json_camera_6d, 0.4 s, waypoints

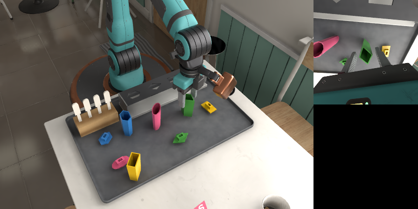R 105 -20 953, 2 68 74, 68 -55 49, 54. Camera 770, -2 -68 -73
{"arm": {"position": [0.105, -0.020, 0.953], "rotation": [-0.734, -0.490, 0.471, 0.679, -0.549, 0.487], "gripper": 0.054}}

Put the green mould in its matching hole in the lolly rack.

{"arm": {"position": [0.105, -0.020, 0.954], "rotation": [-0.734, -0.490, 0.471, 0.679, -0.549, 0.487], "gripper": 0.030}}
